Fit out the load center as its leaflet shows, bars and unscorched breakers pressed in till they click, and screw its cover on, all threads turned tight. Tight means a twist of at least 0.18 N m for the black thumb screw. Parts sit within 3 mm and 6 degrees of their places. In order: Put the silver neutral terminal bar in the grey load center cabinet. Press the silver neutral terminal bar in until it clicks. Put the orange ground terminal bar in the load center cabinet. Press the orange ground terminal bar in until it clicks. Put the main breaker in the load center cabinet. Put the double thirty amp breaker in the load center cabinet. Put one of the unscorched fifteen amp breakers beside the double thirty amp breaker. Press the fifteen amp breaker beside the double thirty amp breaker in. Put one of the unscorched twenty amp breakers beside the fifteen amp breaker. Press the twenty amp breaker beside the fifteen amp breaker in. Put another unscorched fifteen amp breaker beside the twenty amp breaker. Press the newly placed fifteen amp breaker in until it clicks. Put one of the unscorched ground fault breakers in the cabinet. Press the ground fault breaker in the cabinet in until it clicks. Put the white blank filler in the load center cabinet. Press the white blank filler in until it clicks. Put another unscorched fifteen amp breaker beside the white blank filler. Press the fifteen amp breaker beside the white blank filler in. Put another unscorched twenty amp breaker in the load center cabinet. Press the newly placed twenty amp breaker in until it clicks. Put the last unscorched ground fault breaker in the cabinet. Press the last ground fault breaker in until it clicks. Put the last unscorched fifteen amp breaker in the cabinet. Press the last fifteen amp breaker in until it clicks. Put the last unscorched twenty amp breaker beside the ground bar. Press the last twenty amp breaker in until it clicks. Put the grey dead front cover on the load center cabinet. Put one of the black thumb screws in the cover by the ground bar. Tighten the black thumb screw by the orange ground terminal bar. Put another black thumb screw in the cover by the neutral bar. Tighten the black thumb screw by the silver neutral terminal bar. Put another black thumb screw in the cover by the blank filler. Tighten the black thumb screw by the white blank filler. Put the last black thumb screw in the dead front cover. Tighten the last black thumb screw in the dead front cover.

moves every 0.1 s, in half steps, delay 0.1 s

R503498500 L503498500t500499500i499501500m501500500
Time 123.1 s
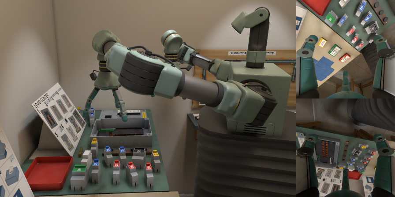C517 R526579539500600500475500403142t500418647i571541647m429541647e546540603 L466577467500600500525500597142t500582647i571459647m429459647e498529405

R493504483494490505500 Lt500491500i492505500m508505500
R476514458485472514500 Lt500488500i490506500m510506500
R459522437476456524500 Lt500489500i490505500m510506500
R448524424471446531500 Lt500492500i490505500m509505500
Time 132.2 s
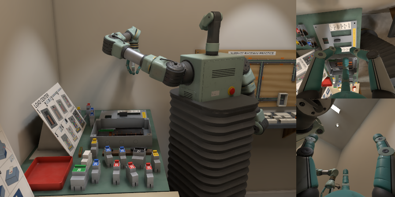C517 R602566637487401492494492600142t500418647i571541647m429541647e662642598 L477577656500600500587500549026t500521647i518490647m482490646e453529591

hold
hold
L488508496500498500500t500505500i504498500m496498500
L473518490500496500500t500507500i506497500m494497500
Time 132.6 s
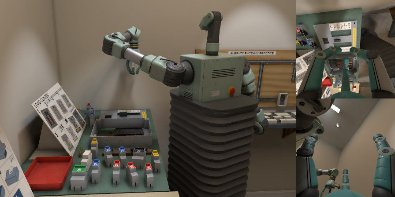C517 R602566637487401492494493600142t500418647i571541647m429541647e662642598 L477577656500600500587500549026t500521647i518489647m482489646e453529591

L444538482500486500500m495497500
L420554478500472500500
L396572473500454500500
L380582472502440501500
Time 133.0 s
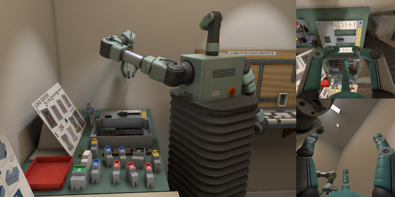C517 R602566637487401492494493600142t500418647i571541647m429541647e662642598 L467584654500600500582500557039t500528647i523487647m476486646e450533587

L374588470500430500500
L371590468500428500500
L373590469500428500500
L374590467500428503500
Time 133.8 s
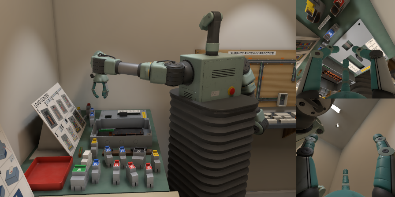C517 R602566637487401492494493600142t500418647i571541647m429541647e662642598 L422617643501600500509500600039t500528647i524486647m476486646e442555576

L429566482500470503500
L456552489
L480530493502494501500
hold
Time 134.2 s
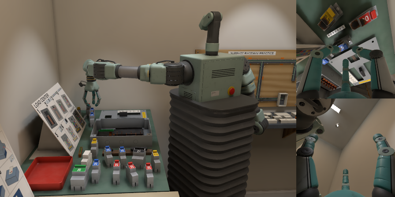C517 R601566637487401492494493600142t500418647i571541647m429541647e662642598 L411627641500600500496500600039t500528647i524486647m476486646e443561578

hold
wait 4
L504496501
hold
hold
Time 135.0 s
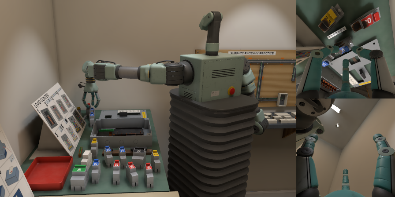C517 R602566637487401492494493600142t500418647i571541647m429541647e662642598 L411628641500600500495500600039t500528647i524486647m476486646e443561578

L504514501
L502530501499502502500
L502538501
L500532500
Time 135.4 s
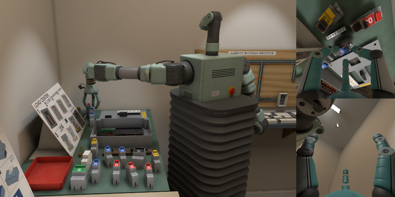C517 R602566637487401492494493600142t500418647i571541647m429541647e662642598 L411632641500600500496500600039t500528647i524486647m476486646e443563579

L503520500
L504508498500500500500
hold
Lt500495500i496502500m503502500
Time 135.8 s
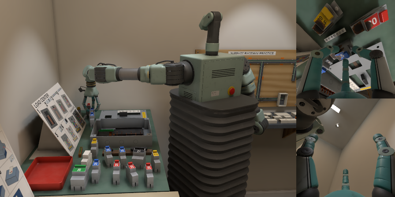C517 R602566637487401492494493600142t500418647i571541647m429541647e662642598 L411635641500600500496500600039t500528647i524486647m476486646e443565579

Lt500488500i489506500m510506500
Lt500488500m510506500
Lt500497499i495503498m504502499
Lt500494496i490506494m509505495
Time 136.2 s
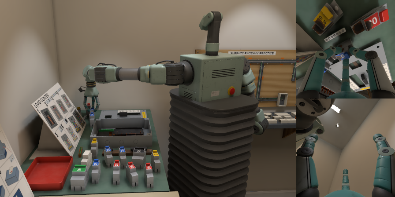C517 R602566637487401492494493600142t500418647i571541647m429541647e662642598 L411635641500600500496500600025t500520648i518490648m482490648e443565579

Lt500489493i484509490m515508491
L503494500t500487493i482510489m517509490
L502490501
L504486505
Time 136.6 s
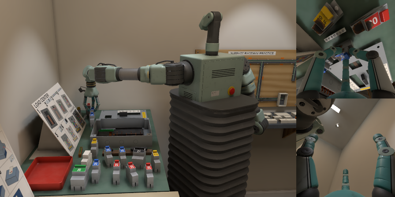C517 R601566637487401492494493600142t500418647i571541647m429541647e662642598 L411635641500600500496500600022t500518645i517491646m483491646e443565580

L505484518i483509491
L507486532
L508492545
L508496545i482510490m518509491
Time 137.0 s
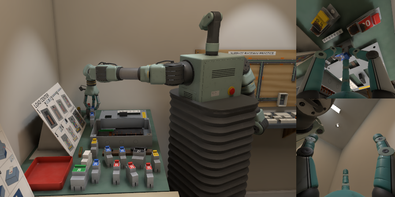C517 R602566637487401492494493600142t500418647i571541647m429541647e662642598 L411633646500600500496500600022t500518645i517491646m483491646e445564585

L506502533
L505504518
L504504505
hold
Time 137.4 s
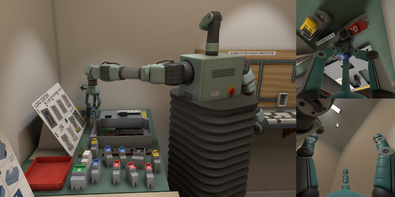C517 R602566637487401492494493600142t500418647i571541647m429541647e662642598 L412634651500600499496500600022t500518645i517491646m483491646e448565590

hold
L503498500
hold
hold
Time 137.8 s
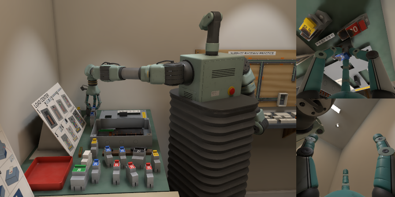C517 R602566637487401492494493600142t500418647i571541647m429541647e662642598 L412635651500600500496500600022t500518645i517491646m483491646e448566591

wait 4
L503496495
hold
hold
Li482509490m518508490
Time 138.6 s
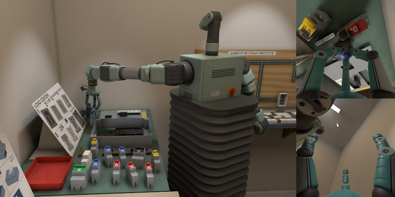C517 R602566637487401492494493600142t500418647i571541647m429541647e662642598 L412635650500600500496500600022t500518645i517491646m483491646e448566590

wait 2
Lt500494498i490505496m510504496
Lt500501500i499500500m500500501
Lt500502500i501499500m499499500
Lt500502500i502499500m498499500
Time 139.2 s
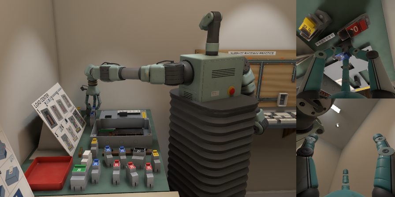C517 R602566637487401492494493600142t500418647i571541647m429541647e662642598 L412635650500600500496500600025t500520646i518490647m481490647e448566590

Lt500503499i503498499m497498499
Lt500505500i505497499m496497499
Lt500505501i504497500m496497500
hold
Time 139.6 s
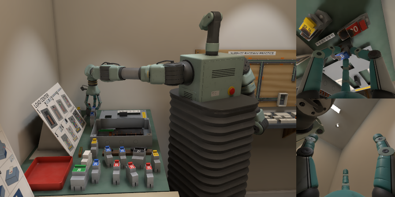C517 R602566637487401492494493600142t500418647i571541647m429541647e662642598 L412635650500600500496500600034t500524646i522488646m478488646e448566590

L503486500t500497501i496502501m503501501
L503468500i496502500
L501444496497510500500t500496500i496502500m504502500
L496422488494528501500t500497499i496502499m503502499
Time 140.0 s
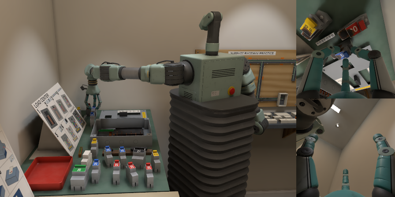C517 R602566637487401492494493600142t500418647i571541647m429541647e662642598 L412632651500600500496500600030t500523647i520489647m479488647e448563590

L486422478490560503500t500493497i491505496m508505496
L475440466484596508500t500498499i497501499m503502499
L467466453482624515500t500496499i495503498m506503498
L464484447483638517500t500503502i504498502m497498502
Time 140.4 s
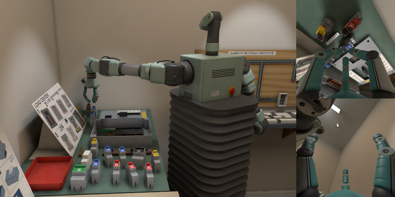C517 R602566637487401492494492600142t500418647i571541647m429541647e662642598 L409622648497600495525505597018t500518645i514492645m485491644e447557590

L462498444485644521500
L462510444488646524500
L470522449494630523500
L478532462497602518500t500501500
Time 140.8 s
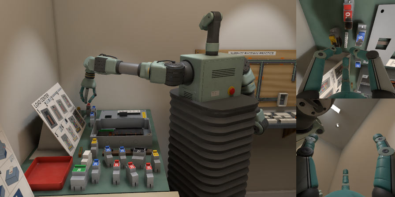C517 R602566637487401492494493600142t500418647i571541647m429541647e662642598 L402621639480598496586519547024t500520647i517490646m483490646e443553577

L489530478499566512500
L497520490501534506500
hold
hold
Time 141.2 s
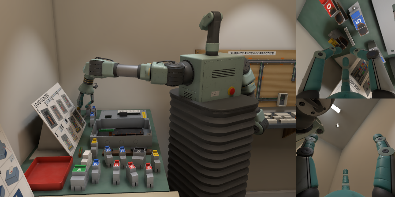C517 R601566637487401492494493600142t500418647i571541647m429541647e662642598 L398627634472596506596528501025t500521647i518490646m482489646e440556566

hold
L502496497500500500500
hold
hold
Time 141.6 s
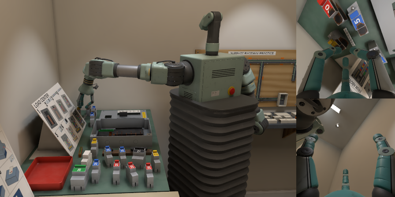C517 R602566637487401492494492600142t500418647i571541647m429541647e662642598 L398627634473596507596527500025t500521647i518490646m482489646e440556565

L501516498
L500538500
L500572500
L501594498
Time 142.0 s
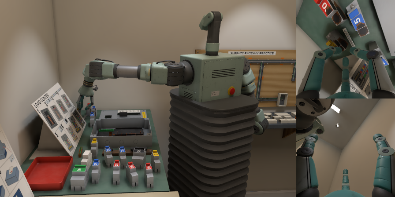C517 R602566637487401492494493600142t500418647i571541647m429541647e662642598 L398631634473596506596527500025t500521647i518490646m482489646e440557566

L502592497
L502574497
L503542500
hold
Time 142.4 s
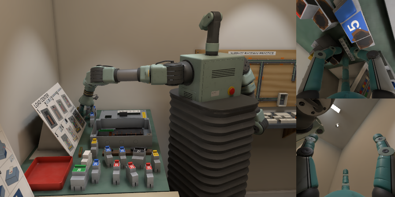C517 R601566637487401492494493600142t500418647i571541647m429541647e662642598 L398646634473596506596527500026t500521647i518490646m482489646e440565568

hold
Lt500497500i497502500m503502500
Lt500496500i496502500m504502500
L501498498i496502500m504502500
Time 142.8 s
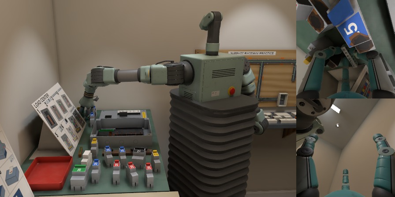C517 R602566637487401492494493600142t500418647i571541647m429541647e662642598 L398647634473596507596527500021t500518646i516491647m484491646e441567569

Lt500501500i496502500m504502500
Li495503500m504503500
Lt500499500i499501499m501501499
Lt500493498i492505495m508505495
